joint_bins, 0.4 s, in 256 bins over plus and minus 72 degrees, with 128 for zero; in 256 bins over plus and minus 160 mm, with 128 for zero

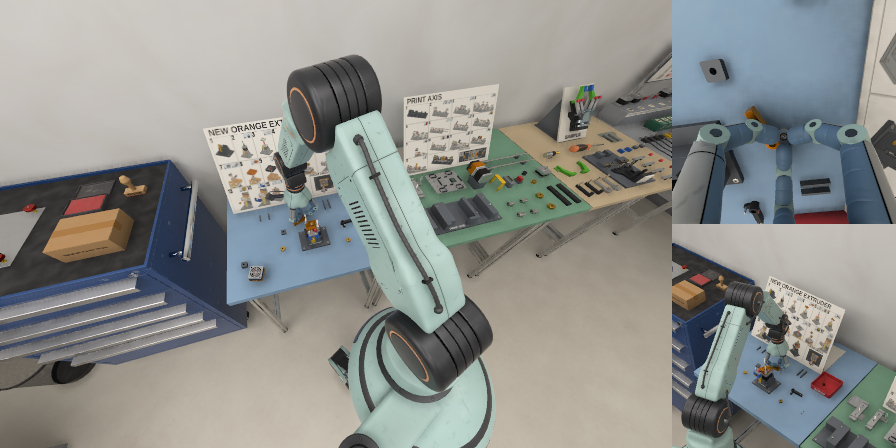R joints 6 38 99 1 36 55, 504 -58 12, 1 0 -100, 47 -88 0, 11, tips 0 -14 133, 11 6 133, -12 7 133. Torso joints 287. Base. Camera 28 164 678, 45 -36 -82, -63 -77 0

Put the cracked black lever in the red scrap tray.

128 125 128 128 130 128 22 128 128 128 128 128 128 128 128 128 128 128 128 128
